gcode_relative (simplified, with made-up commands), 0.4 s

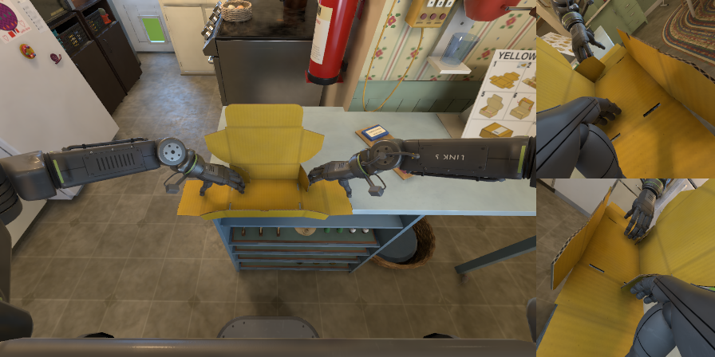R 497 -176 824, 0 0 -100, 35 94 0, 81, tips 13 -20 97, 17 99 98, 3 100 99, -11 100 96, -23 97 79. L 497 138 807, 1 -2 -100, -10 100 -2, 81, tips 13 20 98, 18 -99 98, 3 -100 99, -11 -100 96, -23 -95 80. Base. Head 0 52. Camera 145 1 1344, 60 0 -80, 0 -100 0

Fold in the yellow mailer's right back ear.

T1 G91 G1 X5.7 Y30.7 Z-5.5 A0.1 B-0.3 C10.0 S80.6
T2 M100 (little) -0.8 0.7 0.7
